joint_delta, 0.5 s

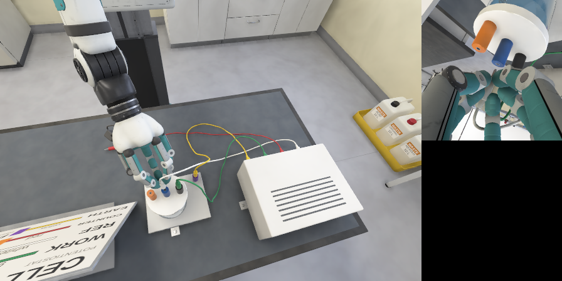R joints -4 39 116 -27 -22 -53, 686 84 1020, 67 21 -71, -4 97 26, 14, tips 0 -15 147, 14 -5 147, 9 12 147, -8 13 147, -15 -6 147. Torso joints 835. Base. Camera 853 133 1444, -48 18 -86, 25 97 6

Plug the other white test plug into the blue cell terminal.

R500514497514487485499t500500500i500500500m500500500r495479491l509518492 B500500500
